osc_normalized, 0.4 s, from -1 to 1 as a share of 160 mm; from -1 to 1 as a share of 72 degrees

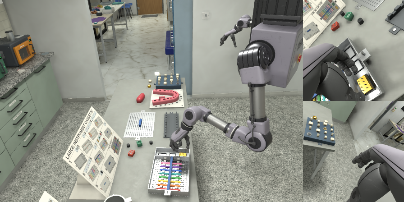R 488 -630 332, 0 0 -100, 100 0 0, 96, tips 15 -12 123, 26 105 124, 5 106 125, -16 106 122, -40 102 103. L 305 356 67, -25 -4 -97, -83 -50 24, 44, tips 15 -17 124, 23 -76 125, 5 -76 125, -11 -41 60, -27 -38 55. Base. Camera -238 1195 946, 57 -65 -50, -78 -62 -8

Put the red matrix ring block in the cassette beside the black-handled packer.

[0.000, 0.000, 0.000, 0.000, 0.000, 0.000, -1.00, 0.000, 0.000, 0.000, 0.000, 0.000, 0.000, 0.000, 0.000, 0.000, 0.000, 0.000, 0.000, 0.000, 0.000, 0.000, -0.001, 0.000, 0.033, 0.000, 0.000, 0.000, 0.00, 0.000, 0.000, 0.000, 0.000, 0.000, 0.000, 0.000, 0.000, 0.000, 0.001, 0.008, 0.020, 0.002, 0.006, 0.012, 0.000, 0.000, 0.000]
